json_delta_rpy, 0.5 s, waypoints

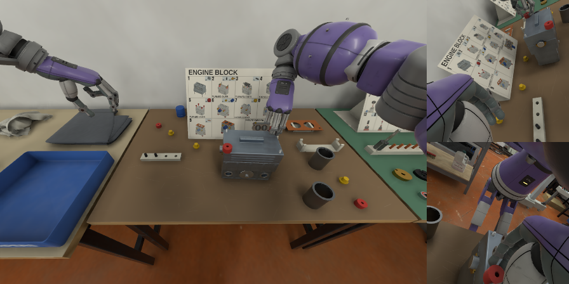R 533 -195 979, -3 -1 -100, -94 34 3, 23, tips 15 27 125, 24 64 126, 6 66 126, -10 40 66. L 537 322 1042, 0 0 -100, -50 86 0, 38, tips 15 -21 124, 23 -73 126, 7 -74 125, -10 -40 66. Base. Head 0 45. Camera 182 0 1265, 71 0 -71, 0 -100 0

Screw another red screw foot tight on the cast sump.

{"right": {"position": {"x": -0.3, "y": 0.8, "z": 1.0}, "rotation": {"roll": -0.2, "pitch": -0.4, "yaw": -48.8}, "grip": 0.05, "thumb": {"thumb_x": 2.6, "thumb_y": 23.7, "thumb_z": -8.4}, "index": {"index_x": -2.5, "index_y": -12.7, "index_z": -4.4}, "middle": {"middle_x": -1.0, "middle_y": -10.3, "middle_z": -4.3}, "ring": {"ring_x": 0.0, "ring_y": 0.0, "ring_z": -3.0}}, "left": {"position": {"x": -0.1, "y": 0.0, "z": 0.0}, "index": {"index_x": 0.0, "index_y": 0.1, "index_z": 0.0}, "middle": {"middle_x": 0.0, "middle_y": -0.1, "middle_z": 0.0}, "ring": {"ring_x": 0.0, "ring_y": -0.1, "ring_z": -0.5}}, "head": {"pan": 0.0, "tilt": -0.1}}
